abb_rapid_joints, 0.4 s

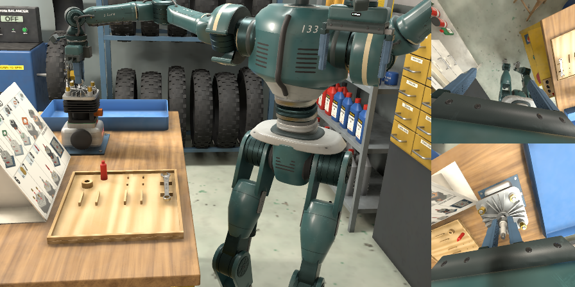R joints 67 112 -76 74 -80 85 -156, 185 -721 246, -1 0 -100, -88 -47 1, 20. L joints -16 135 42 114 -44 87 -134, 345 233 440, 0 0 -100, 0 -100 0, 110. Torso joints 458. Base. Camera 1278 451 617, -81 -46 -36, -51 86 3
T_ROB_R: MoveAbsJ [66.7,112.2,-76.0,74.2,-79.8,85.3,-155.5], vmax, fine, tool0;
T_ROB_R: g_MoveTo 19.6;
T_ROB_L: MoveAbsJ [-15.8,134.9,41.6,114.2,-43.8,87.1,-134.1], vmax, fine, tool0;
T_ROB_L: g_MoveTo 110.0;
Set_torso [458.3];
Set_base [0.0,0.0,0.0];

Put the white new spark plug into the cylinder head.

T_ROB_R: MoveAbsJ [66.6,112.0,-77.8,74.3,-79.2,83.4,-155.6], vmax, fine, tool0;
T_ROB_R: g_MoveTo 0.1;
Set_base [-0.1,0.0,0.0];
